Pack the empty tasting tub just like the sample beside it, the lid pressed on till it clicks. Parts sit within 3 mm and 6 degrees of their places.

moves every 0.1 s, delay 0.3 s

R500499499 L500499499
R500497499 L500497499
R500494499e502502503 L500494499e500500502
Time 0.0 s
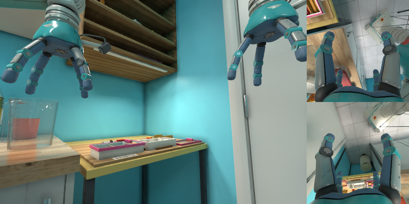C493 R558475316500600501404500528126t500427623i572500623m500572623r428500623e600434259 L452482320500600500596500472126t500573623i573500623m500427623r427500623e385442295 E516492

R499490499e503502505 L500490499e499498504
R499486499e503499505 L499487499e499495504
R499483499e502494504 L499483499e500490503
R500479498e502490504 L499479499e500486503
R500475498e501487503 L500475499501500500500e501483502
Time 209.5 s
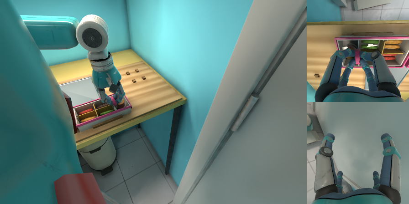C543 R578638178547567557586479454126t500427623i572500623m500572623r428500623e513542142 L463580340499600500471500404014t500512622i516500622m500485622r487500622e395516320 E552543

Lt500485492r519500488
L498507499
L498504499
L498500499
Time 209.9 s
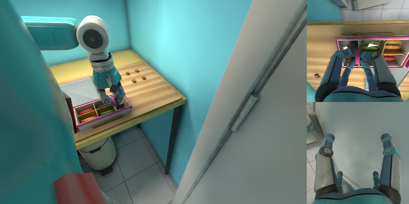C543 R578638178547567558586479454126t500427623i572500623m500572623r428500623e513542143 L464581340500600501471500404013t500512622i516500622m500485622r487500622e395516320 E552543

L498498499
L498496499
L499494499
L499495499
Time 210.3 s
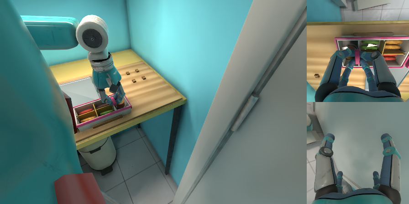C543 R578638178547567557586479454126t500427623i572500623m500572623r428500623e513542142 L463581340500600500471500404014t500512623i516500622m500485622r487500622e395516320 E552543

L499496500
hold
hold
hold
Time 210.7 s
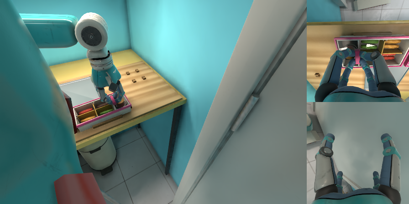C543 R578638178547567557586479454126t500427623i572500623m500572623r428500623e513542142 L463579340499600500471500404014t500512623i516500622m500485622r487500622e395515320 E552543

hold
L500499499
L500501499
L500502500
L499501500
L499500499
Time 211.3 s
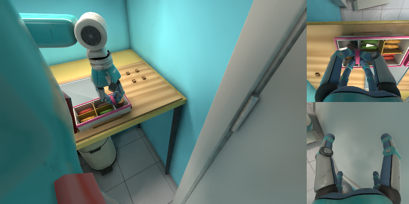C543 R578638178547567557586479454126t500427623i572500623m500572623r428500623e513542142 L463579340499600500471500404014t500512623i516500622m500485622r487500622e395515320 E552543

L499500499t500488493i483500491m500516491r515500492
Lt500496498i494500498m500506498r505500498
Lt500501500i501500500m500499500r499500500
Lt500502500i502500500m500498500r498500500
Lt500503500i503500500m500497500r497500500
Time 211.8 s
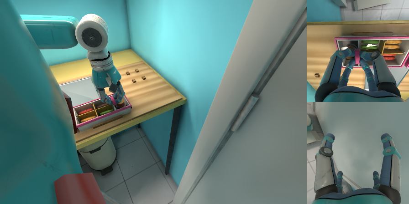C543 R578638178547567557586479454126t500427623i572500623m500572623r428500623e513542142 L463580340499600500471500404014t500512623i516500622m500485623r487500622e395516320 E552543

Lt500504500i504500500m500497500r496500500
Lt500508500i507500500m500494500r493500500
Li507500500m500493500
hold
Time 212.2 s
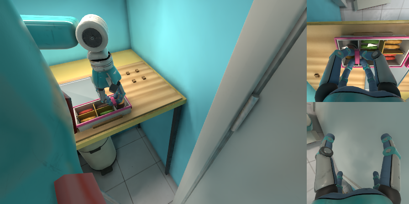C543 R578638178547567557586479454126t500427623i572500623m500572623r428500623e513542142 L463580340499600500471500404021t500515623i519500623m500481623r484500622e395516320 E552543

Li499500500m500499500r498500501
L500498500t500502500i499500500r498500501
L500492500m500501500
L500484500t500504500i502500500m500498500r496500500
L500474500t500503500
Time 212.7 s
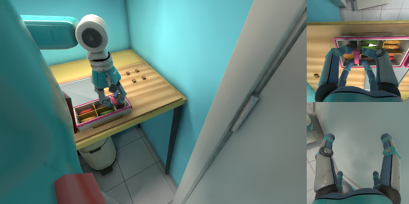C543 R578638178547567557586479454126t500427623i572500623m500572623r428500623e513542142 L463580340499600500471500404034t500523623i526500623m500475623r478500623e395516320 E552543

L500465499t500504500i503500500m500496500r496500500
L501458499t500503500i504500500m500496500r496500500
L501456499t500503500i504500500m500496500r496500500
L500465500t500502500
